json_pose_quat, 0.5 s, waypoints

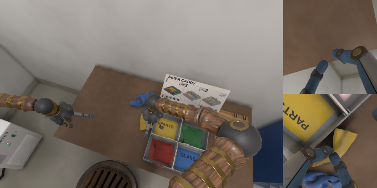R 600 -220 99, 0 0 -100, 0 100 0, 0, tips 0 -8 180, 116 0 177, 0 11 179, -115 0 177. L 436 284 158, 17 6 -98, -94 -30 -18, 18, tips 0 19 179, 146 0 157, 0 -19 179, -146 0 157. Base. Camera 257 -259 1090, 45 15 -88, 31 -95 0
{"right": {"position": [0.600, -0.220, 0.099], "rotation": [0.001, 0.001, 1.000, -0.001], "gripper": 0.000, "thumb": [0.000, -0.008, 0.180], "index": [0.116, 0.000, 0.177], "middle": [0.000, 0.011, 0.179], "ring": [-0.115, 0.000, 0.177]}, "left": {"position": [0.436, 0.284, 0.158], "rotation": [0.074, -0.805, 0.587, -0.050], "gripper": 0.018, "thumb": [0.000, 0.019, 0.179], "index": [0.146, 0.000, 0.157], "middle": [0.000, -0.019, 0.179], "ring": [-0.146, 0.000, 0.157]}, "base": [0.000, 0.000, 0.000]}

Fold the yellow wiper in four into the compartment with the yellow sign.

{"right": {"position": [0.600, -0.256, 0.097], "thumb": [0.000, 0.023, 0.157], "index": [0.117, 0.000, 0.176], "middle": [0.000, -0.032, 0.145], "ring": [-0.116, 0.000, 0.177]}, "left": {"index": [0.145, 0.000, 0.157], "ring": [-0.146, 0.000, 0.158]}}
